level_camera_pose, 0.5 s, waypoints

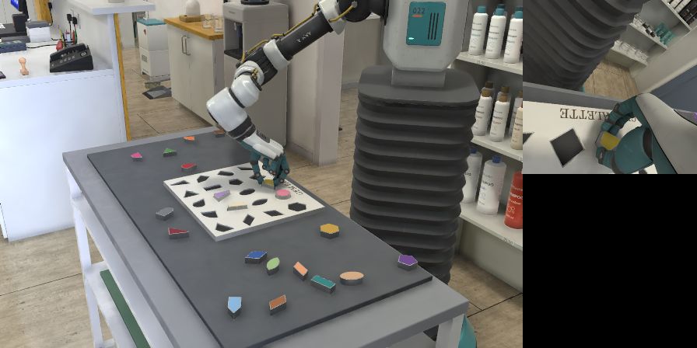R 18 587 1278, 0 100 0, 100 0 -4, 22, tips 16 28 124, 24 65 125, 7 66 126, -10 43 56, -22 42 51. Base. Camera 1426, 0 41 91, 100 0 0
R504647569500600500600500496022t500500500i500500500m500500500r500500500l500500500 B500500500

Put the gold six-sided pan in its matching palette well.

R506642567501600500600499492033t500493500i500507500m500507500r500498504l500499503
